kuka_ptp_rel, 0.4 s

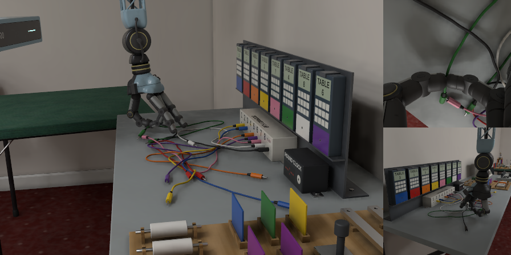R joints -36 53 -7 127 12 -4 43, 506 213 24, 12 -6 -99, 91 -40 13, 0, tips 0 -12 157, 30 105 172, 0 7 160, -30 99 175. Torso joints 627. Base. Camera 705 -1193 411, -5 96 -27, 100 4 -3

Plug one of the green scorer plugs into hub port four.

PTP_REL {A1 -0.18, A2 1.11, A3 0.44, A4 -0.07, A5 -2.51, A6 -2.07, A7 -2.61}
SET_thumb({thumb_x 0.0, thumb_y -6.5, thumb_z 1.6})
SET_index({index_x 0.0, index_y 5.5, index_z -3.4})
SET_middle({middle_x 0.0, middle_y 10.5, middle_z 3.2})
SET_ring({ring_x 0.0, ring_y 9.5, ring_z -5.8})
